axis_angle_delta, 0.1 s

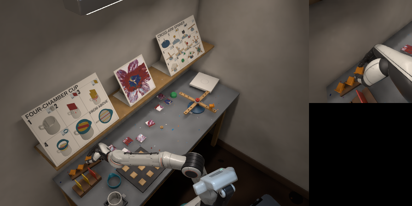R 676 475 890, 34 70 -63, 84 -53 -14, 14, tips 22 43 176, 23 93 177, 9 64 89, -14 60 80, -31 59 72. Base. Camera -251 599 2202, 60 -39 -70, -55 -84 0

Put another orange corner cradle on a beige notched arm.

position: -0.4 -1.9 3.5; rotation: 0.80 -0.17 0.58 5.2; gripper: 0.0; thumb: 0.2 1.6 -0.4; index: 0.2 -1.6 -0.5; middle: 0.0 0.0 0.0; ring: 0.0 0.1 -0.1; little: 0.1 0.0 0.0
base: 0.0 0.0 0.0
